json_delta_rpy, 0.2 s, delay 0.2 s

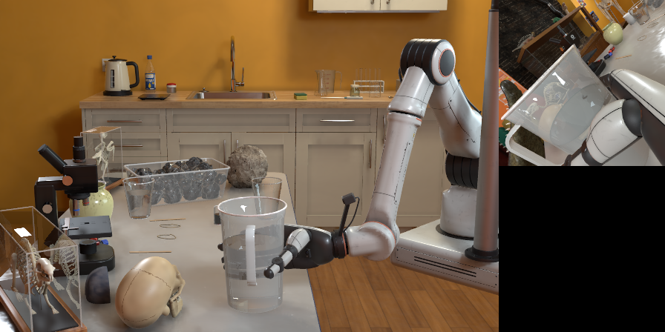R 238 637 108, 12 97 -21, 99 -12 1, 136, tips 18 -10 176, 29 154 171, 4 139 178, -18 144 174, -40 145 147. Camera -759 1622 604, 70 -69 -20, -70 -71 0

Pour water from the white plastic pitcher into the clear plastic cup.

{"arm": {"position": {"x": 21.3, "y": -15.4, "z": 31.3}, "rotation": {"roll": 0.0, "pitch": -0.3, "yaw": -2.1}, "grip": 0.88, "thumb": {"thumb_x": 0.5, "thumb_y": 1.0, "thumb_z": 0.1}, "index": {"index_x": -0.1, "index_y": -1.1, "index_z": 0.5}, "middle": {"middle_x": -0.5, "middle_y": 1.3, "middle_z": 0.2}}}
